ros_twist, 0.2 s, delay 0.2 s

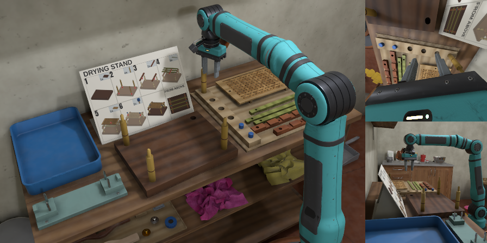R 726 1 226, -1 0 -100, 93 37 0, 45. Base. Camera -347 675 975, 70 -35 -62, -48 -88 -4

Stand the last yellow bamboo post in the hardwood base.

twist: {linear: {x: 0.212, y: -0.079, z: 0.002}, angular: {x: 0.04, y: -0.01, z: 0.02}}
gripper: {position: 0.045}
cmd_vel: {linear: {x: 0.000, y: 0.000}, angular: {z: 0.00}}
